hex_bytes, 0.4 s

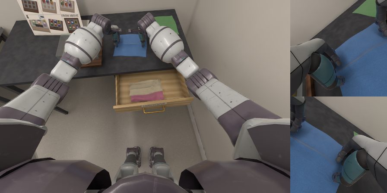R -18 651 748, -1 100 0, -6 0 100, 35, tips 21 31 153, 30 86 154, 6 85 154. L -217 654 752, 1 100 -1, -4 -1 -100, 34, tips 21 -31 153, 30 -85 155, 6 -85 154. Base. Head 0 66. Camera 1522, 0 91 41, 100 0 0

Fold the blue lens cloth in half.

7FF7F98598008008009E47FE7E48017FF8258017FF82C801807808857800800800B3C800800800800800800800800800800800800800800
